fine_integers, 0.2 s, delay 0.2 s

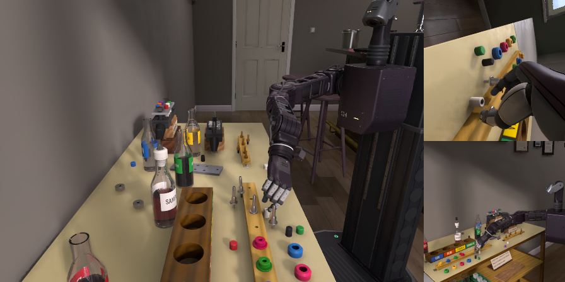R 563 260 840, 47 -6 -88, 13 99 0, 16, tips 12 19 104, 13 60 105, 6 36 63, -9 34 55, -18 33 50. Base. Camera 870 830 1245, -26 -90 -35, -96 28 -1
56290,25974,83959,1727,26376,-431,1592,1249,1936,10425,1263,5973,10509,553,3603,6254,-855,3356,5547,-1802,3284,5025,0,0,0

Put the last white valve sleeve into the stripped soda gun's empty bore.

56251,25884,82886,1729,26376,-433,1604,1238,1972,10428,1253,5952,10504,550,3612,6273,-862,3357,5543,-1788,3306,4962,1,-1,-5
